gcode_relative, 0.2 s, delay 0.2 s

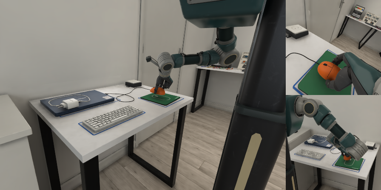R 340 -312 802, 31 0 -95, 4 -100 2, 52, tips 16 14 124, 23 80 126, 6 82 125, -10 43 55, -22 42 51. Base. Camera -39 430 1027, 53 -80 -30, -82 -56 5

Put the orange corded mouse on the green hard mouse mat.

G91 G1 X-3.8 Y-3.4 Z-11.6 A-0.2 B0.2 C-0.4 S36.8
